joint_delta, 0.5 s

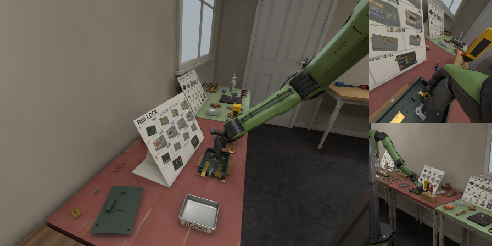R joints -22 37 69 -58 127, 195 -563 34, 15 -5 -99, -39 -92 -2, 17, tips 15 30 124, 24 62 125, 6 63 124, -10 42 57. Torso joints 896. Base. Camera 557 70 550, -25 -85 -45, -96 27 3

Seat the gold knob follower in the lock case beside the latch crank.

R461521572459532503t500500500i500502500m500503501r500499504 B500500500
